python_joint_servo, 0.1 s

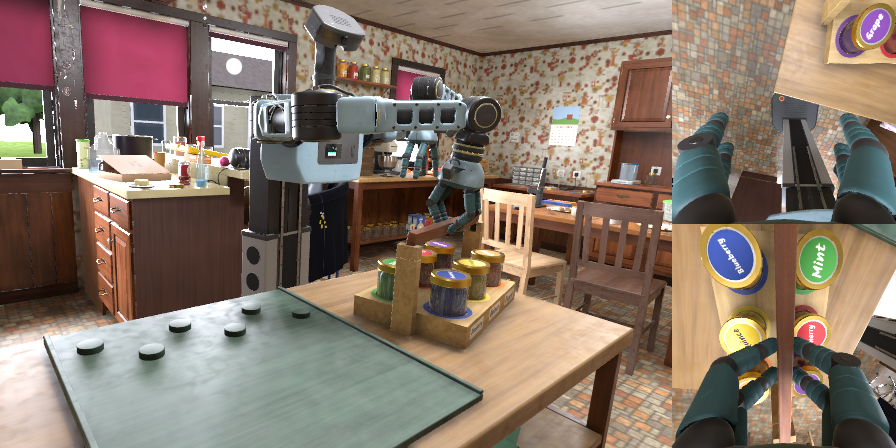R joints 91 34 -87 79 -84 100 45, 518 -172 180, -15 0 -99, -99 -1 15, 9, tips 19 -12 130, 19 14 131, -19 14 131, -19 -12 130. L joints 105 43 -82 129 -70 97 -2, 319 102 259, 0 0 -100, 0 -100 0, 112, tips 19 66 131, 19 -66 131, -19 -66 131, -19 66 131. Torso joints 743. Base. Camera 835 -1030 340, -56 81 -19, 81 58 5
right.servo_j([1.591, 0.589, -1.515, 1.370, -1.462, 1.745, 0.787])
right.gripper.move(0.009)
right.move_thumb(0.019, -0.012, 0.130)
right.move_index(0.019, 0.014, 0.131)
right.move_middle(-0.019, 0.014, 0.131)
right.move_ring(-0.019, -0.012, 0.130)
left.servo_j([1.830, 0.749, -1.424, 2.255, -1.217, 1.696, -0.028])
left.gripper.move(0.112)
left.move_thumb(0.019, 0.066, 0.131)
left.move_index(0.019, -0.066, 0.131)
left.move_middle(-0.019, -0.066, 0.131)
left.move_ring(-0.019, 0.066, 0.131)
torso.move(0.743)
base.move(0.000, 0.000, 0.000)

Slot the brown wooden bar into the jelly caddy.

right.servo_j([1.586, 0.682, -1.518, 1.552, -1.550, 1.636, 0.863])
right.gripper.move(0.000)
right.move_thumb(0.018, 0.010, 0.118)
right.move_index(0.019, -0.023, 0.106)
right.move_middle(-0.019, -0.023, 0.106)
right.move_ring(-0.019, 0.021, 0.107)
left.servo_j([1.829, 0.748, -1.425, 2.250, -1.219, 1.697, -0.033])
